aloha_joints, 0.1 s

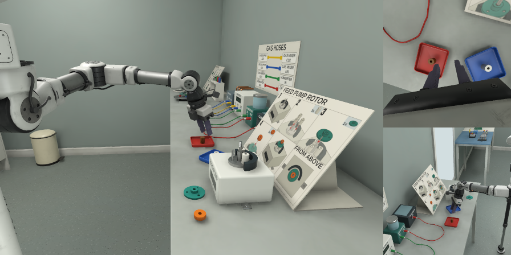R joints -25 98 93 96 97 71 -46, 802 -241 81, 31 -16 -94, -45 -89 0, 36. Torso joints 628. Camera 4 -609 382, 83 46 -31, 48 -88 1
[-0.445, 1.717, 1.625, 1.678, 1.689, 1.244, -0.805, 0.33, 0.628]

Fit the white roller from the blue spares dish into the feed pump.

[-0.408, 1.724, 1.606, 1.744, 1.673, 1.242, -0.761, 0.33, 0.628]
